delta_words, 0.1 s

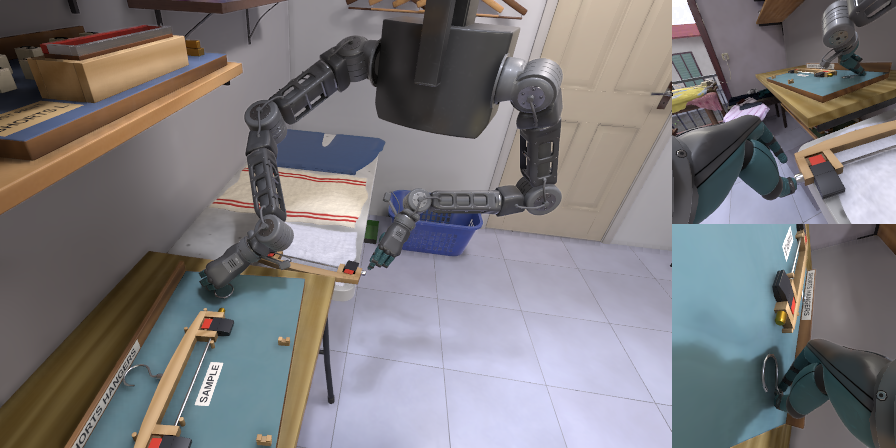R -291 663 701, -61 68 40, -53 3 -85, 0, tips 15 37 124, 16 57 126, 7 44 69, -10 40 61. L 134 707 848, -45 90 1, 24 11 96, 13, tips 15 -27 125, 15 -67 126, 7 -43 74, -10 -40 66. Base. Camera 1500, 2 56 83, 100 -4 0

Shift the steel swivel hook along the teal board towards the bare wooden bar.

R up 5 away 1 tipaway 0t501510497i501489496m500500497r500501497 L right 0t500501500i500500500m500500500r500500500 B500500500
